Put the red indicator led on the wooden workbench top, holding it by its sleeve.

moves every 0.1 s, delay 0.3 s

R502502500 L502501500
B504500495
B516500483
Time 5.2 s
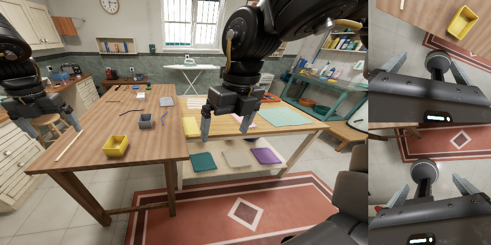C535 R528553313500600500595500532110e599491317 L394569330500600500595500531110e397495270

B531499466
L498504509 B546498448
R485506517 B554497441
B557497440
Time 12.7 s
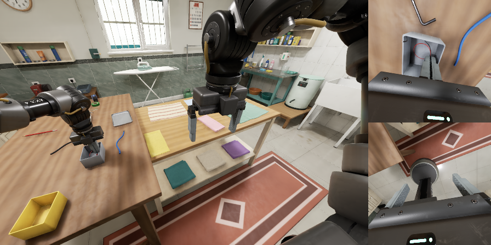C534 R519554315500600500595500532110e581489322 L390613355499600501590500545002e391535298

L484459492e489457473
L475469483
L469479477
L468490476
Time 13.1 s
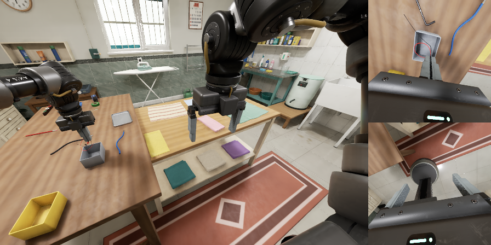C534 R519554315500600500595500532110e580489321 L388592353500600501590500544002e395521296

L473498481
L484501491
hold
L499501503
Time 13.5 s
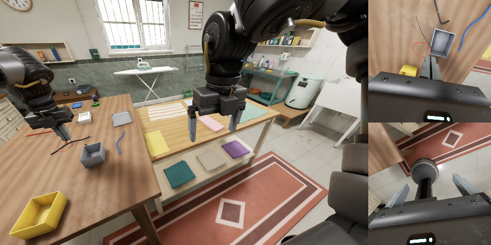C534 R519554315500600500595500532110e581490322 L377584343500600500590500544002e387513287

hold
hold
L490502496
L481505488
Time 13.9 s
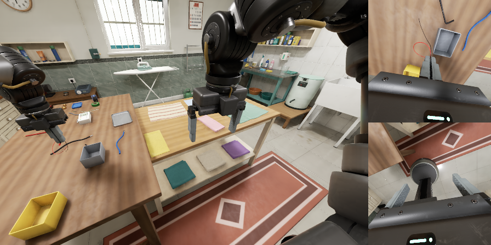C534 R519554315500600500595500532110e580490322 L374584341500600500590500544002e383513284

L474514481
R498500501 L471526478
L476538482e464507465
L484547490e470513474
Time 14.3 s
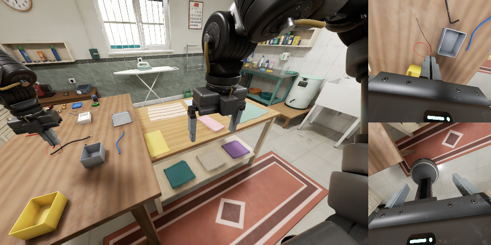C534 R519554315500600500595500532110e580490322 L370586337500600500590500544002e380513281

L492551497e475517481
L497551501e478521486
L499547502e480523488
L498540501e483519488
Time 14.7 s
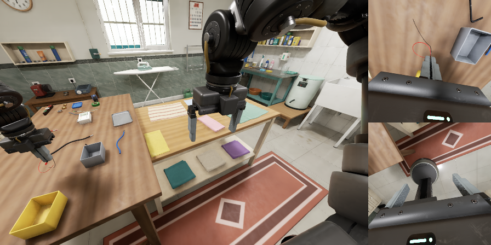C534 R519554315500600500595500532110e581489322 L362602329500600500590500544002e369519274

L498529502
L499522502
L499513502
L499508502
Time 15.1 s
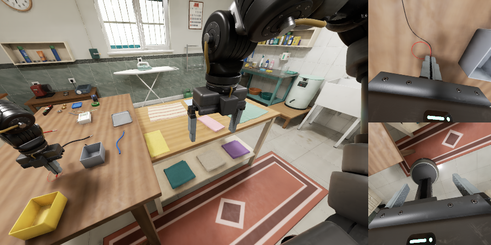C534 R519554315500600500595500532110e581489322 L361620329500600500590500544002e364531275

L498504502
hold
hold
hold
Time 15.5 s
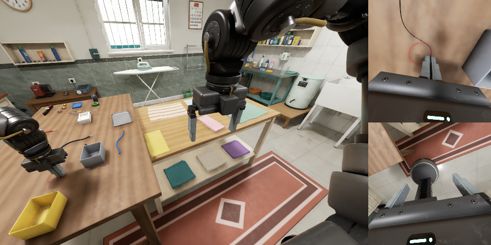C534 R519554315500600500595500532110e580489321 L361625329500600500590500545002e363535276

L499502502500500500514
hold
hold
hold
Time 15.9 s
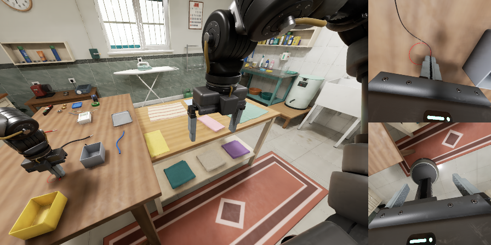C534 R519554315500600500595500532110e580489321 L361625329500600500590500544002e363535276

L499498502
L499486503
L499473503499500500514
L499460502
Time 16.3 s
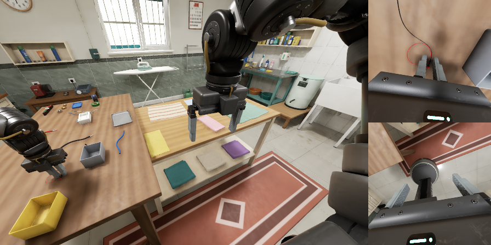C534 R519554315500600500595500532110e580489322 L361625329500600500590500544016e363535275

L499454502
L499458502500500500500
L499470502e499472482
L498486502
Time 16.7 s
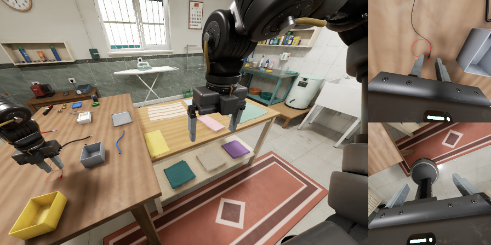C534 R519554315500600500595500532110e580489321 L361611329500600500590500544030e364529274

hold
hold
hold
hold
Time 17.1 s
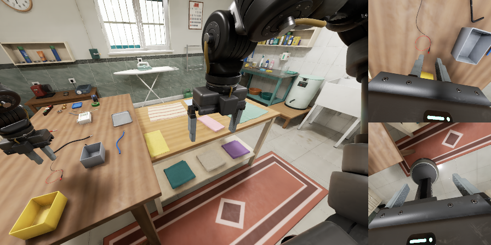C534 R519554315500600500595500532110e580489322 L361600329500600500590500544030e367521273

hold
L499501503
hold
hold
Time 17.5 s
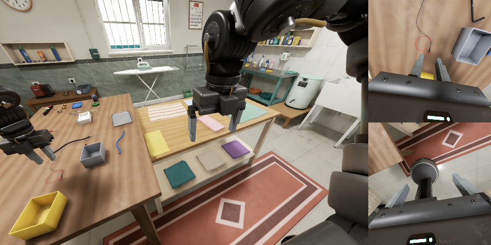C534 R519554315500600500595500532110e580489322 L361600329500600500590500544030e367521273

hold
hold
hold
hold
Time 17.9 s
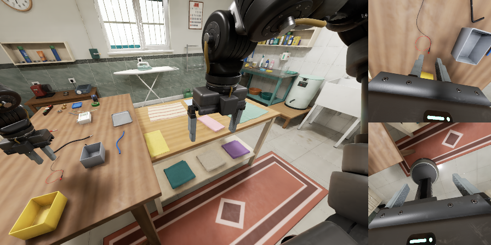C534 R519554315500600500595500532110e580489321 L361600329500600500590500544030e367521273

hold
hold
hold
hold
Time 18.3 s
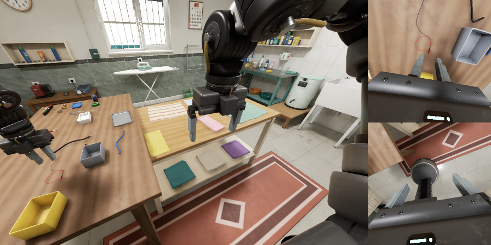C534 R519554315500600500595500532110e580489322 L361600329500600500590500544030e367521273

hold
hold
hold
hold
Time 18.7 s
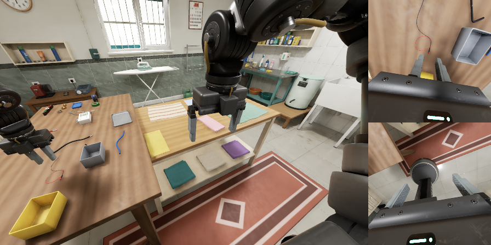C534 R519554315500600500595500532110e580489322 L361600329500600500590500544030e367521273

hold
hold
hold
hold
